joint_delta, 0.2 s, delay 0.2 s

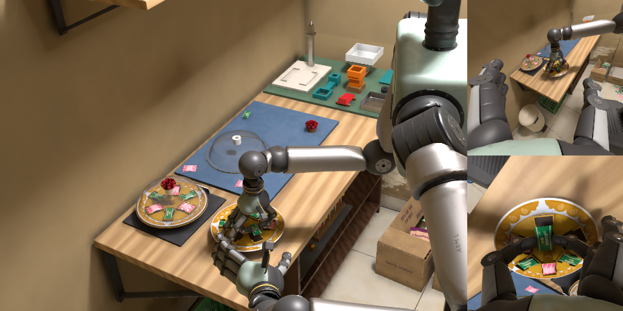R joints 8 -7 -12 90 -29 -98 7, 492 -71 60, 3 2 -100, 83 56 4, 20, tips 0 -21 129, 23 90 138, 0 17 131, -23 90 139. L joints -36 59 34 113 -58 44 105, 403 310 351, 34 -91 -22, -91 -26 -32, 126, tips 0 76 145, 23 -74 147, 0 -74 147, -23 -74 147. Torso joints 887. Camera 170 1180 1230, 23 -79 -57, -97 -22 -8

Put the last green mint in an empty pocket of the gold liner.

R504504490484498514498485t500503499i500500500m500496499r500500500
